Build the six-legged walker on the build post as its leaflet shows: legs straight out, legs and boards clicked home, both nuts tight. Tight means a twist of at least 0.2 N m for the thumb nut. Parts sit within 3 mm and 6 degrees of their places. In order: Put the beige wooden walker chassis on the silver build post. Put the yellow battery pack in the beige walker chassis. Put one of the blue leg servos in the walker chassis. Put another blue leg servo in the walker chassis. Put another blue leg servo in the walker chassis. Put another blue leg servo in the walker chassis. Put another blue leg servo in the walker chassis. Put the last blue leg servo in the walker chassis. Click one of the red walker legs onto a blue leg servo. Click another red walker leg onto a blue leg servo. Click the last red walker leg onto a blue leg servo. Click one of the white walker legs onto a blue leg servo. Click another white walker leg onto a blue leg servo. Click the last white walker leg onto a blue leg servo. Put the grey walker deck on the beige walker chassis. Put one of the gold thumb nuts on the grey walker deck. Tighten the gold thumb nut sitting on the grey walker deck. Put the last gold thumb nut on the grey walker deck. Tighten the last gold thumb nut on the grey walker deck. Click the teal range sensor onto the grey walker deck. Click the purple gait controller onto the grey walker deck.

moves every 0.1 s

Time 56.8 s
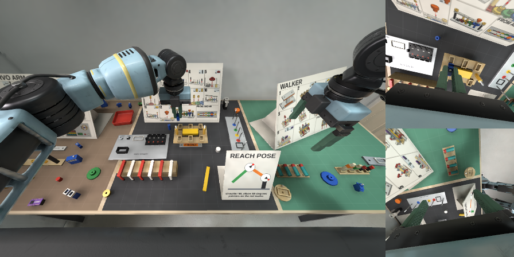C549 R580574310500600500501500400110e634536258 L482599350500600499600500504011e424542301 E500549

L506526502500504500500
L502519501
L500510500
hold
hold
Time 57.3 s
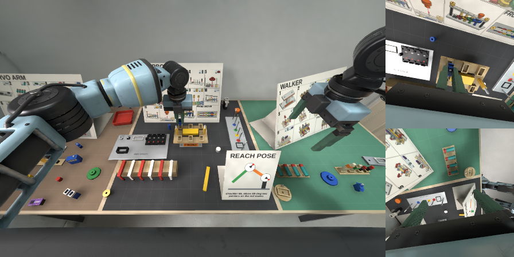C549 R580574310500600500501500400110e634536258 L483606351500600499600500502011e426547301 E500549

hold
hold
L499503500500501500500
L499506500
L499509499
L499510499
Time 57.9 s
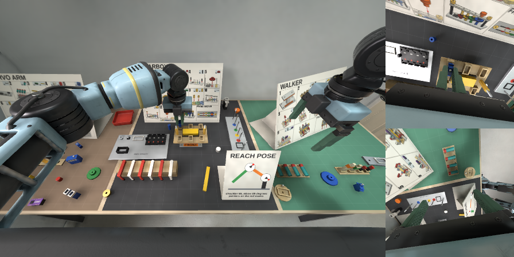C549 R580574310500600500501500400110e634536258 L483608351500600499600500501011e426548301 E500549

L500511500
L500511500e500502500
L499511500
L499505500
L499502500
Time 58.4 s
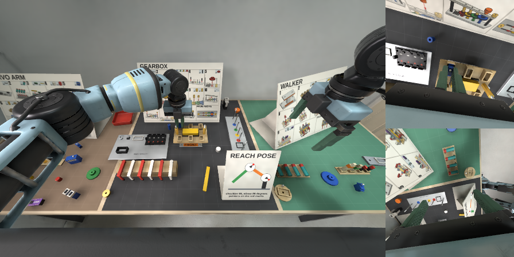C549 R580574310500600500501500400110e634536258 L483613350500600499600500502011e426549300 E500549

hold
hold
L500502500500500500514
L499502500500500500513
hold
hold
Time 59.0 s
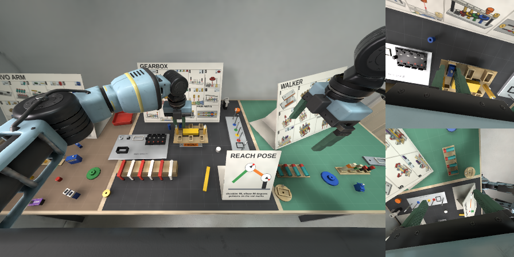C549 R580574310500600500501500400110e634536258 L482613350500600499600500502024e425550300 E500549

L501497500
L501493500
L500485500
L499475500
L493469499500499501500
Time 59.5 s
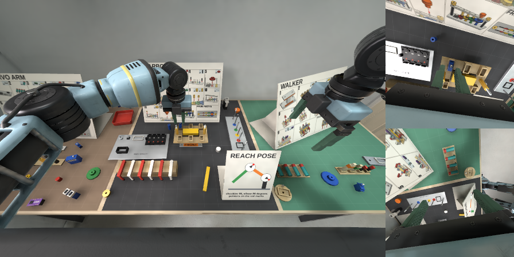C549 R580574310500600500501500400110e634536258 L482605350500600500600500502024e425547300 E500549

L485471497500496500500
L472480496500493500500
L459492495500490500500e462493491
L452500494500488500500e458496488
L450503494500488500500e458500485
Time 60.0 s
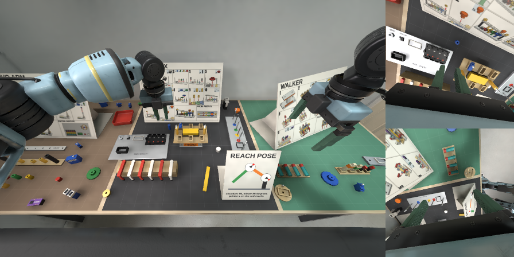C549 R580574310500600500501500400110e635536258 L462598348499600500598500519024e408542297 E500549

L449504493499488500500e460502483
L449503493499487500500e461502481
L449503493500487500500e464502480
L449504493500487500500e466502478
L449503494500488500500e468500477
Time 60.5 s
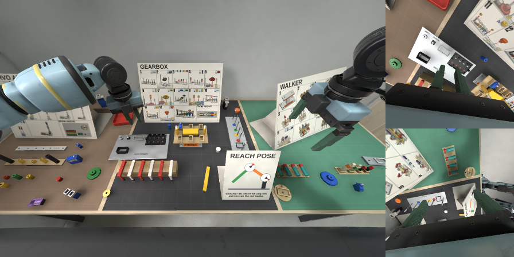C549 R580574310500600500501500400110e635536258 L434600344500600500591500542024e387543286 E500549

L449505493499488500500e471501477
L449503493500487500500
L449502494500487500500
L449504493500488500500
L449504493500488500500
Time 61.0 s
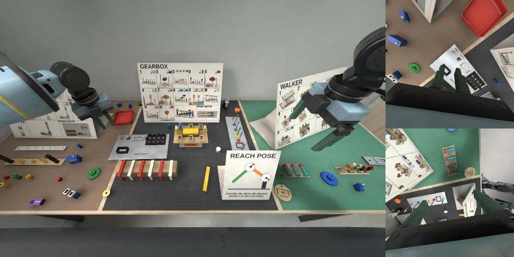C549 R580574310500600500501500400110e634536258 L406602340500600500578500562024e372544273 E500549

L448504494500487500500
L449503494500487500500e485498480
L449503493500488500500e487497482
L449503493500488500500e489499484
L450505493500488501500
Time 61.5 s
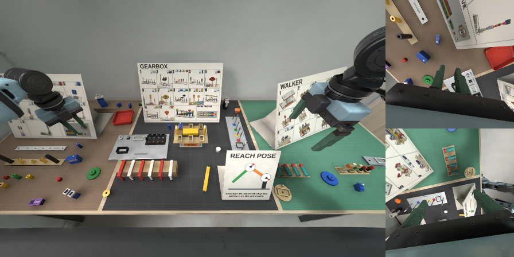C549 R580574310500600500501500400110e634536258 L380604336500600500563500578024e364544261 E500549

L453507494500488501500
L462512495500490500500
L474518497500493500500
L485519498
L494515499
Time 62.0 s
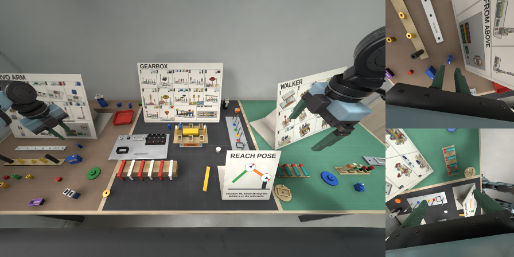C549 R580574310500600500501500400110e635536258 L362612334500600500550500587024e362547258 E500549

L499509500
hold
hold
hold
L500505500500499500500
